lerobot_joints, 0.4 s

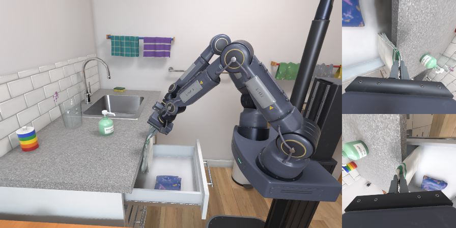R joints -19 41 -26 101 65 17 -158, 594 -146 989, 53 30 -79, -83 -1 -56, 5. L joints -36 53 -17 92 -14 7 -58, 594 -48 988, 54 -28 -79, 83 0 56, 5. Torso joints 592. Base. Camera 469 779 1451, 3 -92 -39, -100 -5 3
{"right_j1.pos": -18.6, "right_j2.pos": 41.4, "right_j3.pos": -25.8, "right_j4.pos": 100.9, "right_j5.pos": 65.3, "right_j6.pos": 16.9, "right_j7.pos": -158.1, "right_grip.pos": 4, "left_j1.pos": -35.6, "left_j2.pos": 52.9, "left_j3.pos": -17.0, "left_j4.pos": 92.2, "left_j5.pos": -14.3, "left_j6.pos": 7.2, "left_j7.pos": -58.3, "left_grip.pos": 4, "t1.pos": 591.7, "forward.pos": 0.0, "left.pos": 0.0, "turn_left.pos": 0.0}

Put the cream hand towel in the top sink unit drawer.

{"right_j1.pos": -13.5, "right_j2.pos": 41.9, "right_j3.pos": -20.0, "right_j4.pos": 102.8, "right_j5.pos": 62.9, "right_j6.pos": 14.0, "right_j7.pos": -157.9, "right_grip.pos": 4, "left_j1.pos": -34.6, "left_j2.pos": 54.3, "left_j3.pos": -15.9, "left_j4.pos": 94.2, "left_j5.pos": -13.9, "left_j6.pos": 5.7, "left_j7.pos": -58.0, "left_grip.pos": 3, "t1.pos": 591.9, "forward.pos": -0.2, "left.pos": -0.2, "turn_left.pos": 0.0}
